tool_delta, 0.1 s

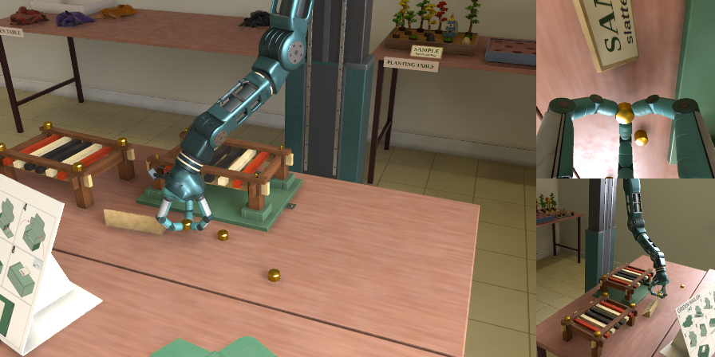R -192 698 1064, 0 100 0, 85 0 52, 21, tips 0 -21 135, 16 9 136, -15 9 136. Base. Camera 1466, 0 47 88, 100 0 0

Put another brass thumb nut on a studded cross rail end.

R510501448500500504485t500504497i494497496m506497496 B500500500
